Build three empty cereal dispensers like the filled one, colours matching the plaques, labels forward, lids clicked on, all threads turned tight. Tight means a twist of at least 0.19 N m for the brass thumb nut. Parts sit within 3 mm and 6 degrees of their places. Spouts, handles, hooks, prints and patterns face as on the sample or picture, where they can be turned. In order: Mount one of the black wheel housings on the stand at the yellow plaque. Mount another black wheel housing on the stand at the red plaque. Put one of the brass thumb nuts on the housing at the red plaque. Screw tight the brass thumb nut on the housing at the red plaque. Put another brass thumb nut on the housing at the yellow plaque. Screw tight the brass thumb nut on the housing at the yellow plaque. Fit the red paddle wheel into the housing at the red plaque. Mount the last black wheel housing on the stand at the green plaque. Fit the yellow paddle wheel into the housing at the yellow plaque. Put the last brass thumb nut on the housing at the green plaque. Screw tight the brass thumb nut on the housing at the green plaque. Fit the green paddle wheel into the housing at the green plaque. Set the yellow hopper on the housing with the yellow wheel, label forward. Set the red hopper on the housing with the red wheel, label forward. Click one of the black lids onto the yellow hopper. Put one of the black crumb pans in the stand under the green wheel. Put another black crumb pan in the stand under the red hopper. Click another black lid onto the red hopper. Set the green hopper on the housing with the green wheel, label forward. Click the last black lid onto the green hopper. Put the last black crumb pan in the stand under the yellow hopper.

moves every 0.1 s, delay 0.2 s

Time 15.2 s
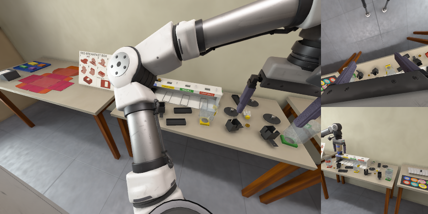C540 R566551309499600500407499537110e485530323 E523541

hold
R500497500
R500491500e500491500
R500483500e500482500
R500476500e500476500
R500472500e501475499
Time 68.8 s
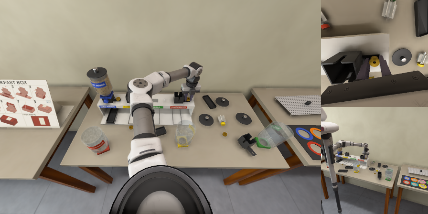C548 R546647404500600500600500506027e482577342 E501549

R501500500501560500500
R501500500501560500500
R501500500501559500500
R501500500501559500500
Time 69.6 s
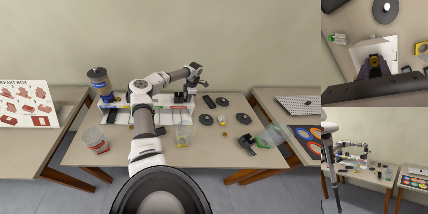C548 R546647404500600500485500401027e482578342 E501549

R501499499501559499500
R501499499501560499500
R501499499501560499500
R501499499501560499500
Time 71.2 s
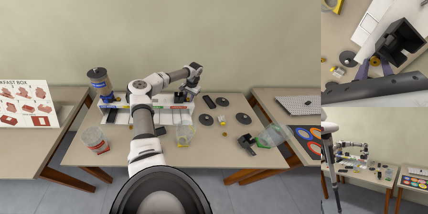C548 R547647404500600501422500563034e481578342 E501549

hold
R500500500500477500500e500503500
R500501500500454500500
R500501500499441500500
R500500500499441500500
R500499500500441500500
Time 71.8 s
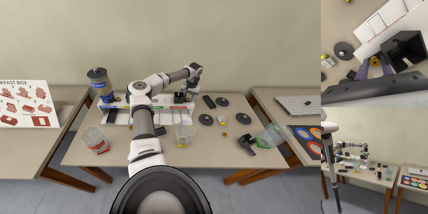C548 R546647404500600501404500527034e481579342 E501549

R500500500500441500500
R500500500500440499500
R500500500500440499500
R500500500500440500500
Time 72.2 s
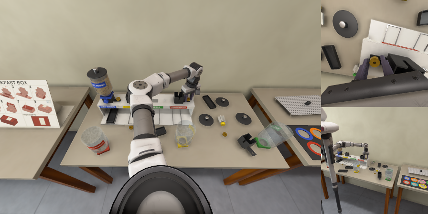C548 R547647404500600501421500438034e482579342 E501549

R500500500500441500500
R500500500500441499500
R499500500500440499500
R500500500499440499500
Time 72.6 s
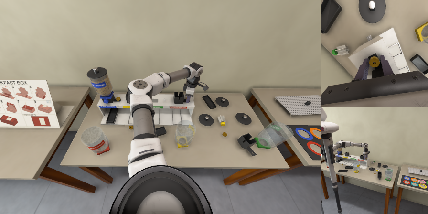C548 R547647404500600501483501401034e482578342 E501549

R500500500499441500500
R500500500499441500500
R500500500500440500500e500502500
R500500500500440500500
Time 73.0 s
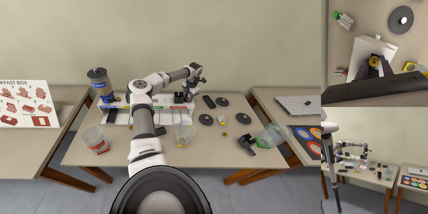C548 R546647404500600500570500428034e482577342 E501549

R500500500500441500500
R500500500500441500500
R500500500500441499500
R500500500500440499500
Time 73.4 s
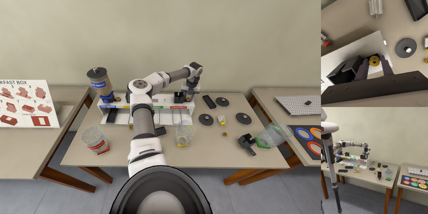C548 R546647404500600501600500504034e482577342 E501549

R500500500500440500500
R501500500499440500500
R501500500500441500500
R500500500500441500500
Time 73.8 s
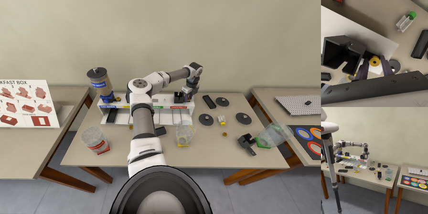C548 R546647404500600501571499570034e482577342 E501549

R499500500500441500500
R499500500499440499500
R500500500500444499500
R500500500500464500500
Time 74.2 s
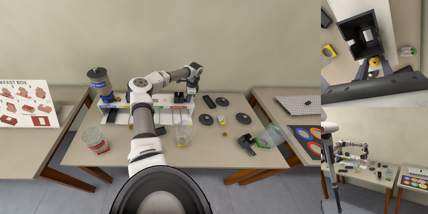C548 R546647404500600501486499599034e482576342 E501549

R500500500500485500500
hold
R500500500500500500483
hold
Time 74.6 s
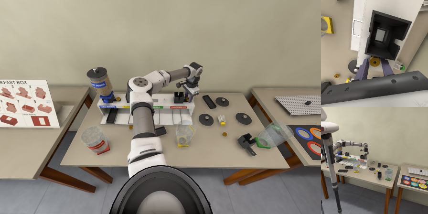C548 R546647404500600501454499589034e482575342 E501549

hold
hold
hold
hold
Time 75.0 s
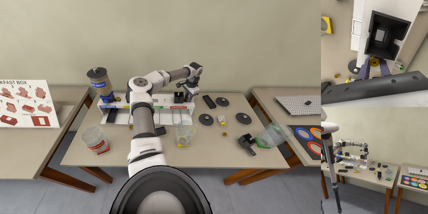C548 R546647404500600501455499589025e482575342 E501549

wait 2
R501500499500523500500
R501500499500547500500
R501500499500559500500
R500500499500560501500
R500500499500560501500
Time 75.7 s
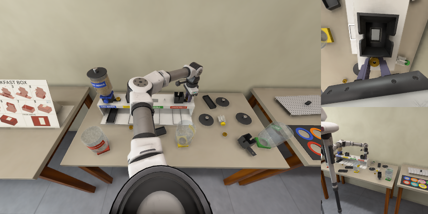C548 R546647404500600501494499600025e482576342 E501549

R501500499500560500500
R501500499500560500500
R501500499500561500500
R500500499500561500500
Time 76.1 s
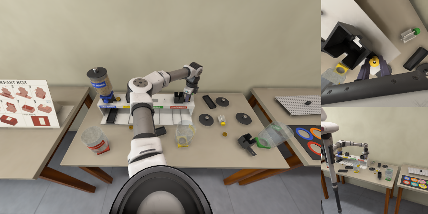C548 R546647404500600501562499579025e482576342 E501549

R500500499500560500500
R500500499501560501500
R501499499501560501500
R501499499501561501500
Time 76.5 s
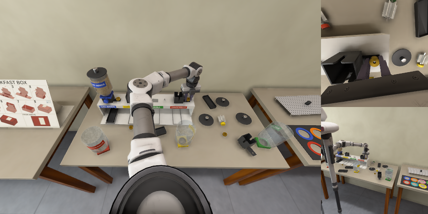C548 R546647404500600501600500496025e482577342 E501549

R500499499500561501500
R500499499500560501500
R500499499501560500500
R501499499501560500500
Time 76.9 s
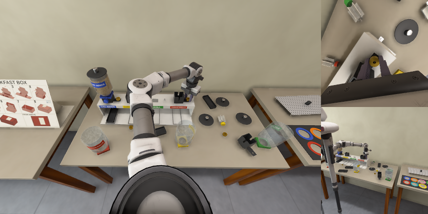C548 R546647404500600501564500423025e482577342 E501549

R501499499501560501500
R500499499501561501500
R500499499501561500500
R500499499500560500500
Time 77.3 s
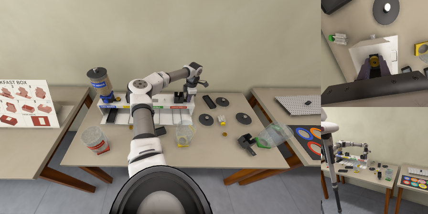C548 R546647404500600500497501400025e482578342 E501549

R500499499501560500500
R501499499501560500500
R501499499500560500500
R500499499500561500500
